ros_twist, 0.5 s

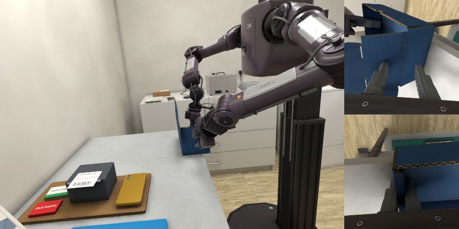R 392 -103 846, 21 0 -98, -4 100 0, 9. L 386 121 899, 25 -79 -57, -3 58 -82, 41. Base. Camera 462 923 1227, 2 -97 -26, -100 1 -10

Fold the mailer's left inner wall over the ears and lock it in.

right_twist: {linear: {x: 0.000, y: 0.000, z: 0.000}, angular: {x: 0.00, y: 0.00, z: 0.00}}
right_gripper: {position: 0.004}
left_twist: {linear: {x: 0.002, y: -0.047, z: -0.031}, angular: {x: 0.50, y: 0.03, z: -0.01}}
left_gripper: {position: 0.041}
cmd_vel: {linear: {x: 0.000, y: 0.000}, angular: {z: 0.000}}
